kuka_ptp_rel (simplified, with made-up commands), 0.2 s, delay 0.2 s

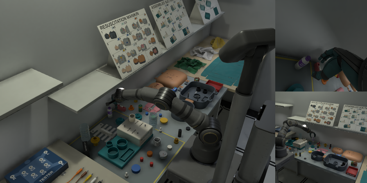R joints -24 51 -32 73 -21 28 64, 676 -36 103, 14 -12 -98, 78 -60 19, 40, tips 13 13 104, 20 66 105, 5 66 105. Torso joints 515. Base. Camera -160 892 1018, 48 -68 -55, -82 -58 0

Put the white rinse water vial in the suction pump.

PTP_REL {A1 0.17, A2 0.40, A3 0.08, A4 -0.66, A5 0.12, A6 0.25, A7 -0.08}
GRIP(40.1)
